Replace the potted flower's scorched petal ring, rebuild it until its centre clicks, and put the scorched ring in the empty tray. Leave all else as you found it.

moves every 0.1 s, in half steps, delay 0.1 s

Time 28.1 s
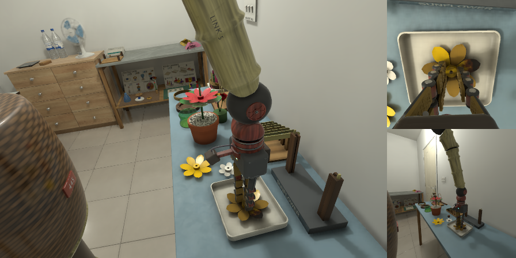C532 R521609338500600500523500403020e475445331

R499496501
hold
hold
hold
R499496499500500500511
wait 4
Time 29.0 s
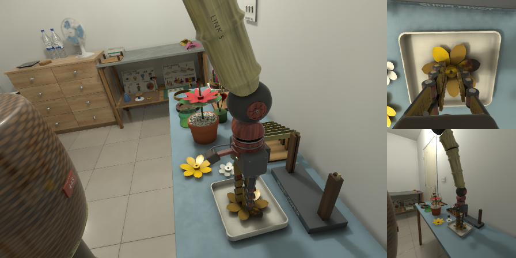C532 R521609338500600500523500403022e475445331

hold
hold
hold
R497486500
R496468501
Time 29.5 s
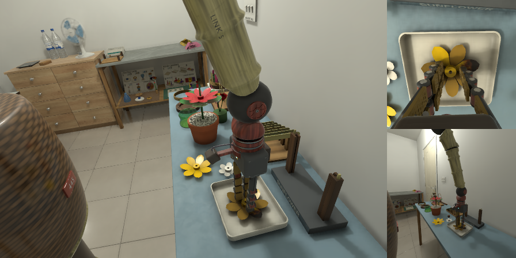C532 R521608338500600500523500403031e475445331

R487446512
R469434534
R452434557
R437446576
R428462584
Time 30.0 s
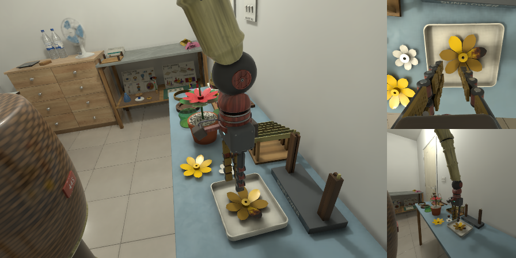C532 R512594348501600500523500403031e466431338

R426476588
R426488588
R426498588
R429512583
R438530572
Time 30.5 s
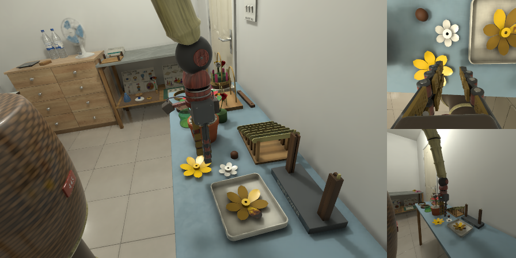C532 R494592371501600499523499403031e457426354

R455542552
R475544526
R491532508
R496514498
R500500497
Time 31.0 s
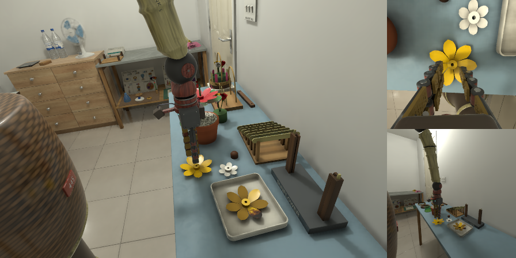C532 R487601379500600499523500403031e457433361

hold
hold
R501508499
R503520497
R502530496
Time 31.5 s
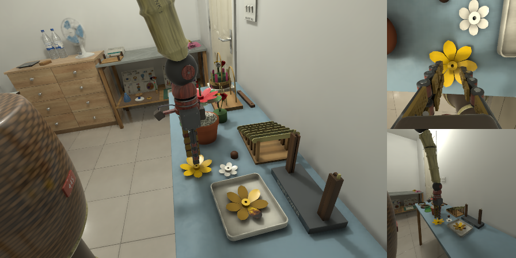C532 R488603379500600500523500403031e458435362

R499530496
R499524496
R497516497
hold
R497500497
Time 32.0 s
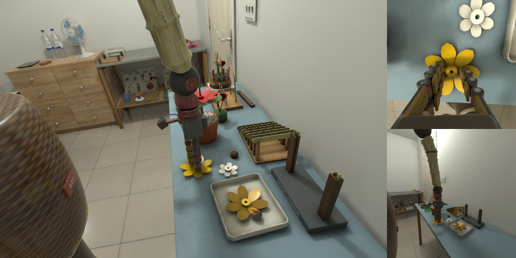C532 R488609378500600500523500403031e460440362

hold
hold
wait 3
R499496499500500500484
hold
hold
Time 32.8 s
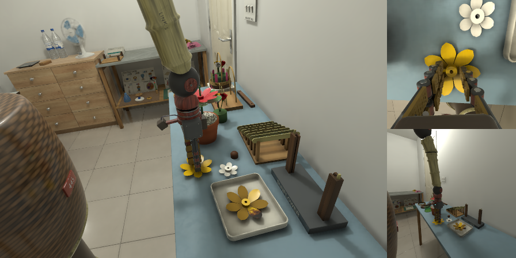C532 R488609378500600500523500403031e460440362

hold
hold
hold
hold
hold
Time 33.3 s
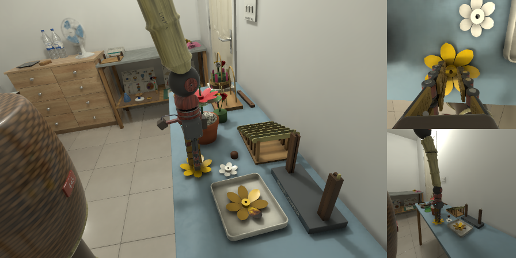C532 R488609378500600500523500403020e460440362

hold
R499498499500500500493
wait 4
R497496497501500499504
hold
hold
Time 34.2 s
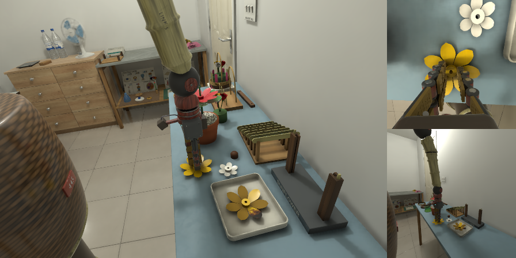C532 R488609378500600500523500403020e459440362

hold
R499498499
R499494499
R499478499
R500456497
R499426499
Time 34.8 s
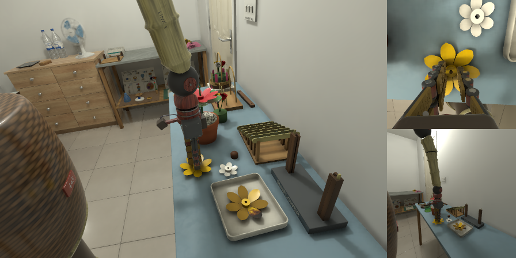C532 R488607378500600500523500403020e458437362

R500402500
R500388503
R501386507
R501386510
R504386513
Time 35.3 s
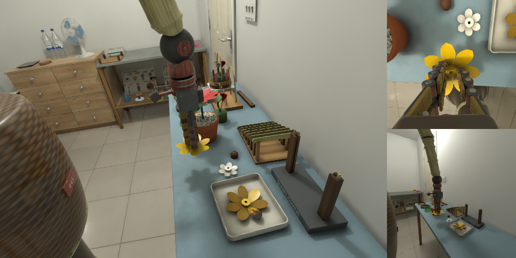C532 R488582379501600501523500403020e447416356

R505384517
R505386523
R506388530
R509392540
R511400554
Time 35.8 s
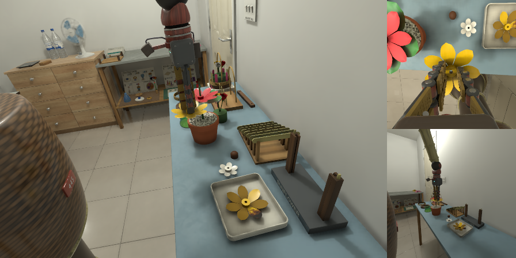C532 R489554386501600500523500403020e434399352

R514410566
R516434583
R518460594
R519498599
R519528596
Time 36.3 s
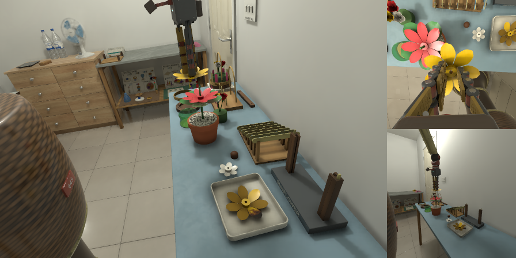C532 R493537406500600500523500403020e432398360

R513556577
R510566556
R504558529
R501542507
R497520497
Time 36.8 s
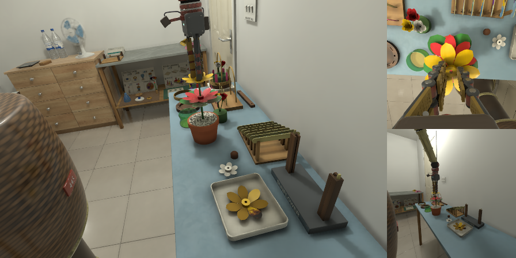C532 R497551422500600500523500403020e439410371

hold
R497496497500500500500
hold
hold
hold
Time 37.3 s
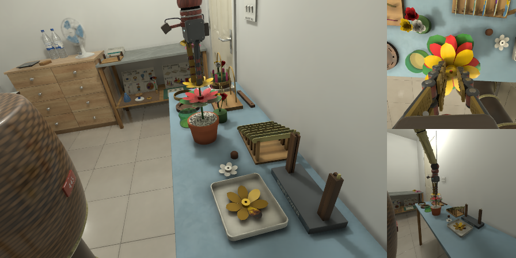C532 R496553422500600500523500403020e439411371

R500496497
R500496494
hold
hold
hold
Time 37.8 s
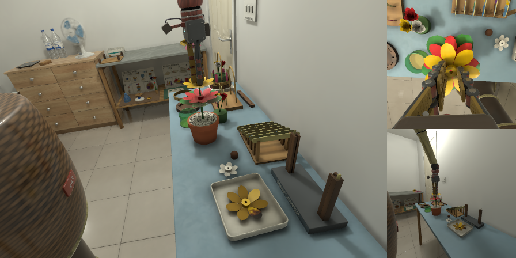C532 R497554422500600500523500403020e440411371

hold
R499502499
R497506497
R497508497
R499506496
R499508496
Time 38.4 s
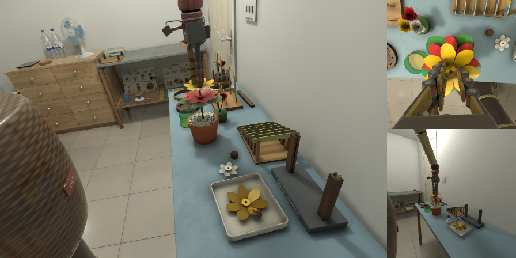C532 R497556422500600500523500403020e440412372

R497508497
R499508499
R499508499
R497508497
R497506497
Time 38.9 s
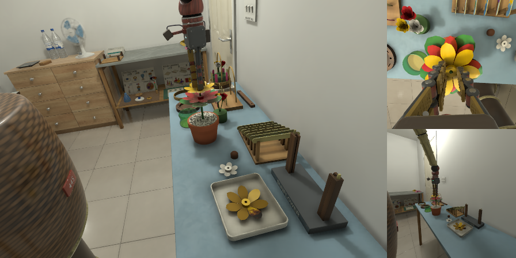C532 R497559422500600500523500403020e441414373

R497506497
R500506497
R499508496
R497506497
R497508497
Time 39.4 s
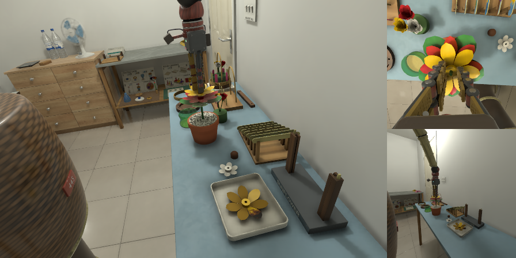C532 R497561422500600500523500403020e442416373

R499508499
R497508497
R497504497
hold
hold
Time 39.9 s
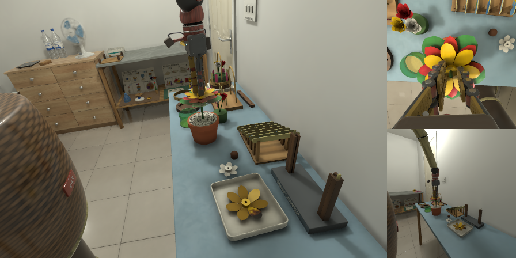C532 R497563422500600500523500403020e443417374

R499498499500500500513
hold
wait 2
R499498496
hold
hold
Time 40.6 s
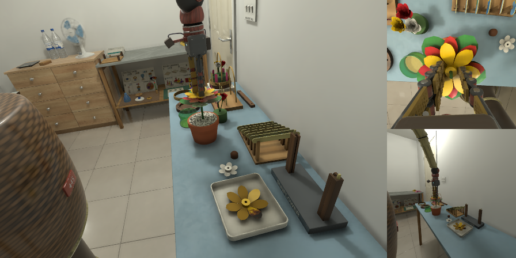C532 R497563422500600500523500403032e443417374

hold
R499486499
R499468499
R499448496
R499438487
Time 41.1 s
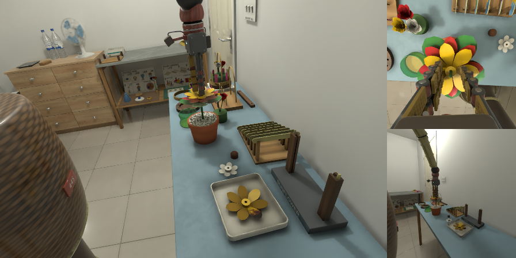C532 R497561422500600500523500403033e442415373

R509440468
R520454439
R529480412
R533504400
R532528395
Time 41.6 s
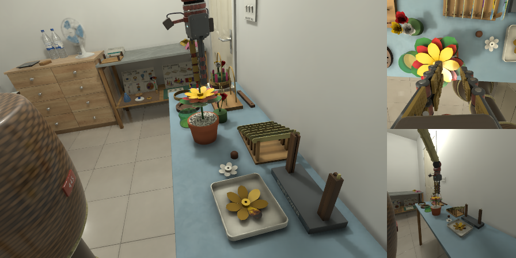C532 R501550408500600500523500403033e442407362

R533542400
R529558407
R526570415
R521580425
R519590434
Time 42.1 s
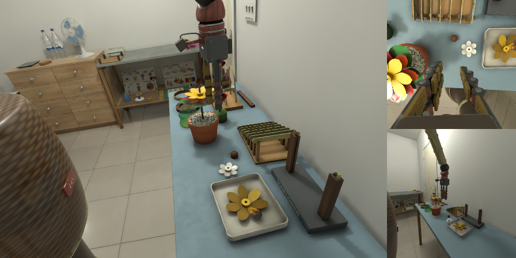C532 R510564385499600500523500403033e452415354

R514598444
R514604455
R509608468
R504610478
R502600487
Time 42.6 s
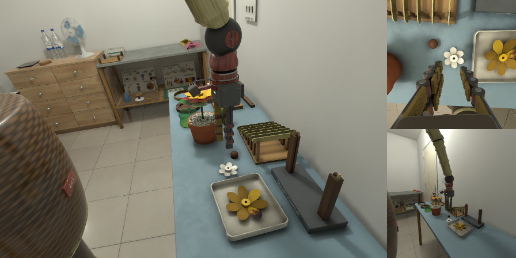C532 R514591373499600500523500403033e465434352

R499584493
R499562499
R499540499
R499520499
hold
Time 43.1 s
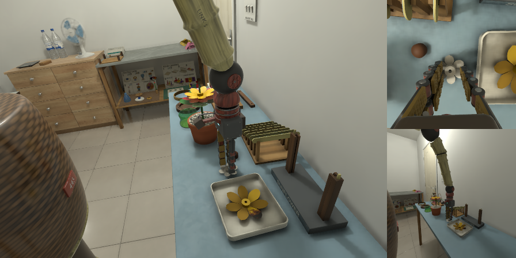C532 R515609372500600500523500403033e469446354

hold
hold
R499498499
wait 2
R499498499500500500490
R499498499500500500490
R499498499500500500490
hold
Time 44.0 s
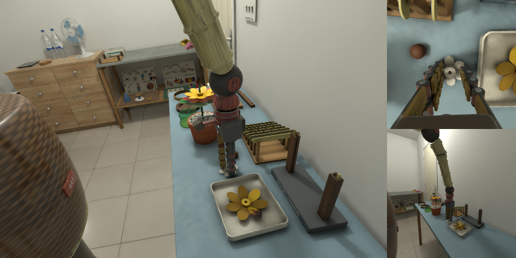C532 R514609372500600500523500403033e469447354

hold
Re513502502
R499496499501500499488
hold
hold
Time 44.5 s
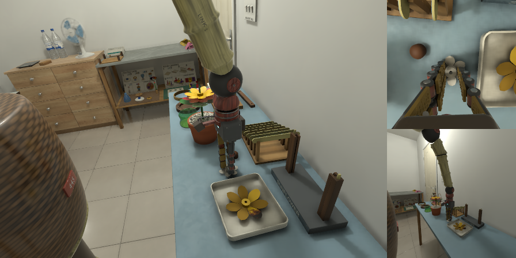C532 R514610372500600500523500403023e470446354

hold
hold
hold
R499496499500500500493
hold
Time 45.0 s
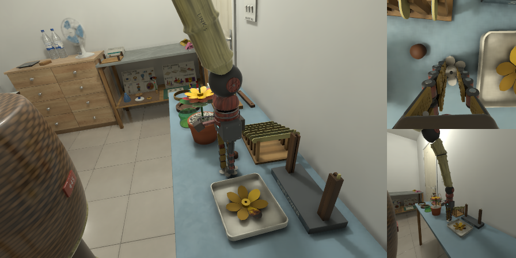C532 R514609372500600500523500403020e470446354

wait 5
R497476497
R497454500
R497422503
R494404505
R494388514
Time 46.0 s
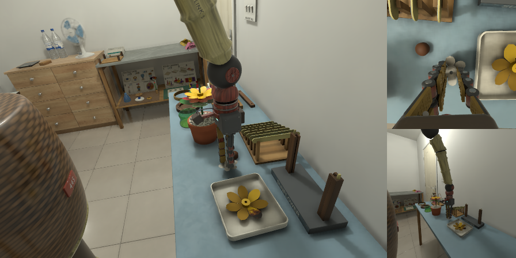C532 R514602372501600500523500403020e467439353

R490386522
R488388532
R485392540
R480396550
R477402558
